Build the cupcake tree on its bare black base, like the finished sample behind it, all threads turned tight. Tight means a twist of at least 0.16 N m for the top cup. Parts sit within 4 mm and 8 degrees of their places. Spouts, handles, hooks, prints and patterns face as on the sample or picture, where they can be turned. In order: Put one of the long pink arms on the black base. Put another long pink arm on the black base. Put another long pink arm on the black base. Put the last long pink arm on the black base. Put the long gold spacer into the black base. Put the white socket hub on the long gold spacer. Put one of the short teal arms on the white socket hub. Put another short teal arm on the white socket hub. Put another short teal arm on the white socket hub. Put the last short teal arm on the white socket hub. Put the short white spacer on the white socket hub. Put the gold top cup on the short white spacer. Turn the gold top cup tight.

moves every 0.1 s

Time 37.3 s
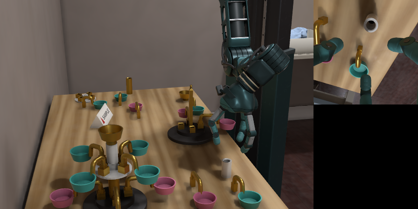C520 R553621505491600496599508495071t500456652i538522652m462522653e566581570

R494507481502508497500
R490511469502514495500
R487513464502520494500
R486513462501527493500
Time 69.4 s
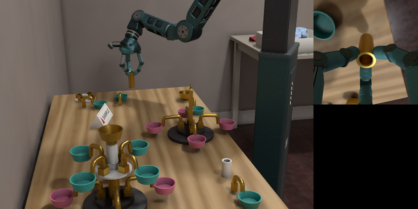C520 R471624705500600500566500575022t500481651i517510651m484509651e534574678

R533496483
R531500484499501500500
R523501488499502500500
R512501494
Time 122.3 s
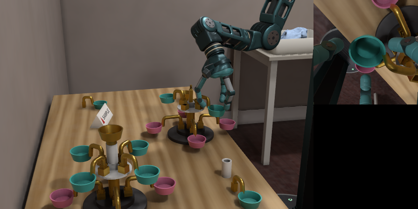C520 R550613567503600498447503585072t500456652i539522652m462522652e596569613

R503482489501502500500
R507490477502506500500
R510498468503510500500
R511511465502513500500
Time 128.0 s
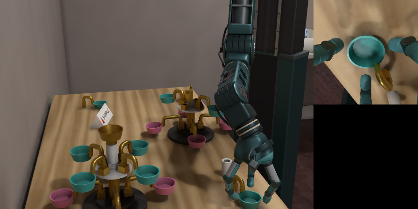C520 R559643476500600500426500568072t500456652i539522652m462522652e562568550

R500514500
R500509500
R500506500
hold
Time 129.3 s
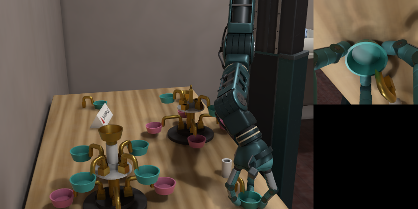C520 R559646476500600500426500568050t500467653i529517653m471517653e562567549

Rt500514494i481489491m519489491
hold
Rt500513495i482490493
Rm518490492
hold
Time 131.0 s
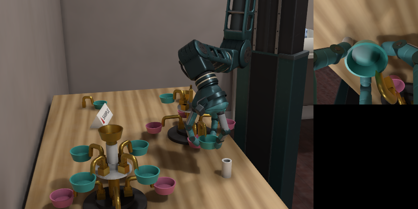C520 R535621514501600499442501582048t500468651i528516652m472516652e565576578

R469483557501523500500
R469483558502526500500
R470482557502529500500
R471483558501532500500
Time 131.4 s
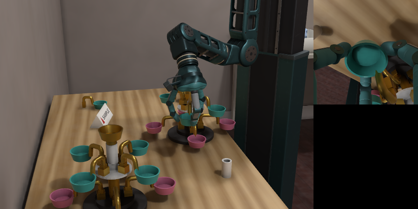C520 R523614538501600499477501597048t500468651i528516652m472516652e571577588

R472486558501533501500
R475491554502532501500
R479496548502529501500
R485502536501522500500
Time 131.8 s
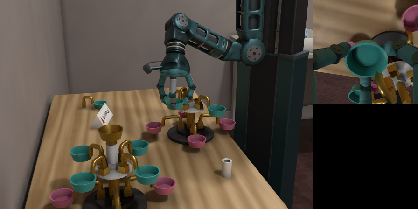C520 R514610560500600499520501598048t500468651i528516652m472516652e578577589

R490506524501514500500
R495506512502507500500
R498503504501503500500
hold
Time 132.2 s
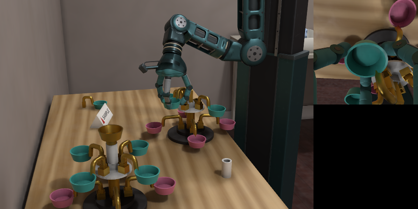C520 R512612565501600500529500596048t500468651i528516652m472516652e579577589

hold
R500501499501499500500
R501502498
R501503498
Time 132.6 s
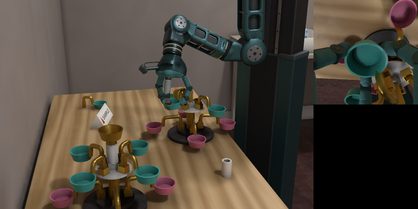C520 R513613564501600501528499596048t500468651i528516652m472516652e579577589

R501504498
R500503499
R500503500
R500504500
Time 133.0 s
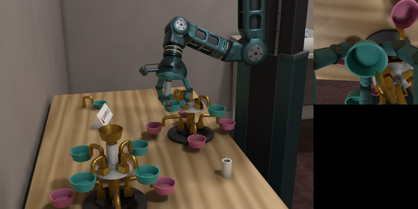C520 R513614564501600501528499596048t500468651i528516652m472516652e579577589

R500506500
R500507500
R500508500
R500508500
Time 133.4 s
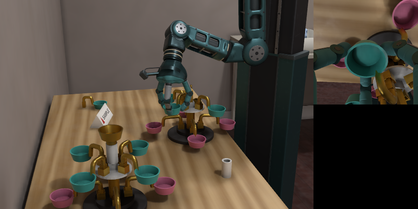C520 R513617564501600501528499596048t500468651i528516652m472516652e580577589

R500507500
R499506500
R499505500
R500503500
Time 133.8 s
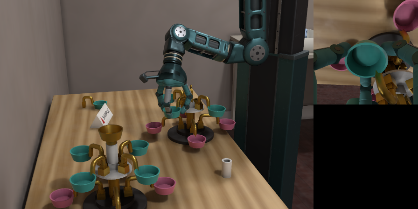C520 R513620564501600501528499596048t500468651i528516652m472516652e581576589

hold
hold
Rt500509497i486492495m514492495
R500499499t500503499i495497499m505497499
Rt500499500i501500500m499500500
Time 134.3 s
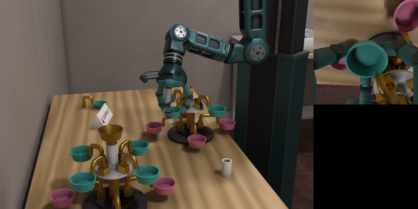C520 R513620564501600501528499596049t500468652i529517652m471516652e581576589

R500498500t500499500
R499498500t500498500i501501500m499501500
R500498500t500498500i501501500m499501500
R500499500t500494500i505503500m495503500
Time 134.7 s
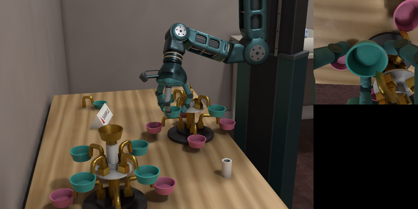C520 R513619564501600501528499596054t500465652i531518652m469518652e581576589

Rt500491501i509505500m491505500
Ri507504500
Ri504502500m496503500
R500498500t500498500
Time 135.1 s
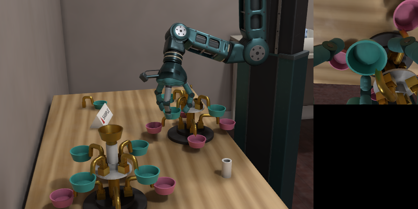C520 R513619564501600501528499596071t500457653i538522652m462522652e581576589

R500490500
R500481499500499500500
R497477492498496501500
R494479483497491502500
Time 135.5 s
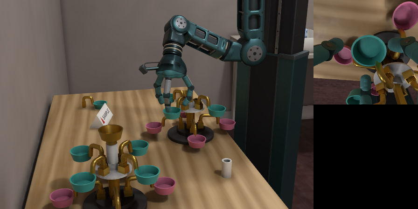C520 R512611562499600499525501597072t500456652i538522652m462522652e579577589

R488483480499481505500
R483486483502473510500
R482490488505468514500
R483494492507467517500
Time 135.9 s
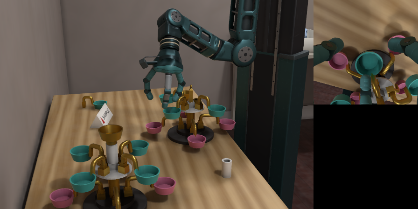C520 R505606555484599501485497599072t500456652i538522652m462522652e570577587

R485498496509468518500
R486499499510468518500
R486500501510468519500
R486501501510468519500
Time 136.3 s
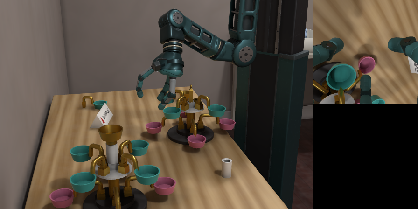C520 R498606555457590501447474580072t500456652i538522652m462522652e570577587

R487501502512468519500
R488501503513468518500
R489501503514468517500
R489501503515468516500
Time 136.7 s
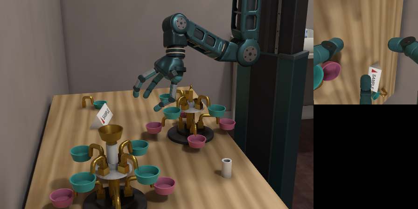C520 R493606556439579494429449548072t500456652i538522652m462522652e573577588

R490501503516468515500
R490502504517468513500
R491502504518468511500
R491502504519468510500
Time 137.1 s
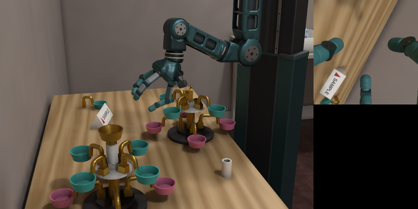C520 R488606558431569479431428493072t500456652i538522652m462522652e574577589

R493502504520468508500
R494504505521468506500
R494505505522468503500
R495505505522468501500
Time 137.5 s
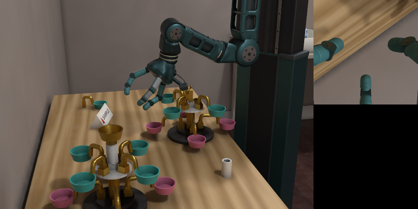C520 R486608559436571470448432449072t500456652i538522652m462522652e572577588

R495505505522468498500
R496506505522468496500
R496506505521468494500
R497507506520469493500
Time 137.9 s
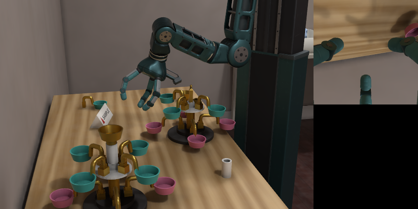C520 R485611562458585469482459411072t500456652i538522652m462522652e565577585

R498507506520468492500
R498507506520467491500
R498506507518467491500
R498507507517466492500
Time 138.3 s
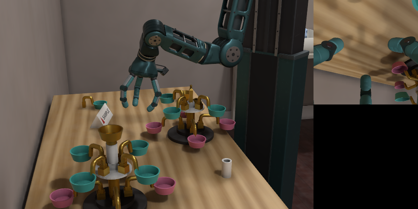C520 R484614565480595478518481403072t500456652i538522652m462522652e558576583

R499508507515465493500
R499509507514465494500
R500510507512464495500
R500510507510464496500
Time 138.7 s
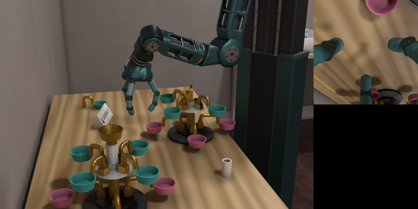C520 R484618568499600494568496427072t500456652i538522652m462522652e557576582

R501510508507468498500
R500509507504473500500
R501507505502481501500
R500504503502488501500
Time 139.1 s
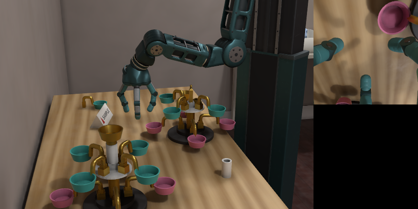C520 R484621571500600499588499453072t500456652i538522652m462522652e561576584

R500502502501494501500
R500501501
hold
hold
B500500499
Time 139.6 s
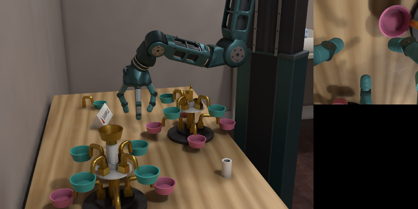C520 R484622571500600500590500457072t500456652i538522652m462522652e562576585

B500500493
B500500481
B501500465
B501500451
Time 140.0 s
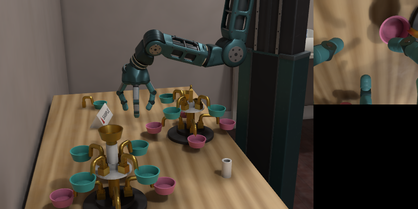C520 R483622576500600500588500453072t500456652i538522652m462522652e561576586

R499500501 B500500439
B500500431
B500500427
B501500424
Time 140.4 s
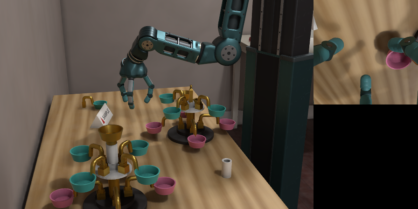C520 R480622600500600500576500435072t500456652i538522652m462522652e559576591

R500500500 B501500423
B501500426
B501500432
B501500441
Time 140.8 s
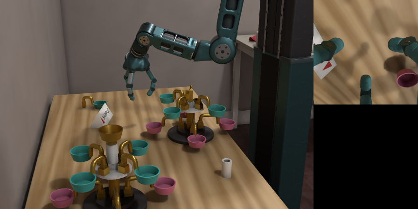C520 R481622619500600500562500422072t500456652i538522652m462522652e557576597

B501500451
B501500464
R500500499 B501500478
B503500490
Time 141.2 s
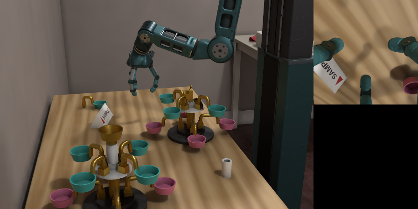C520 R484622631500600500553500415072t500456652i538522652m462522652e557576600

R500500498 B513500487
R500500499 B528500472
B541499453
B544498446
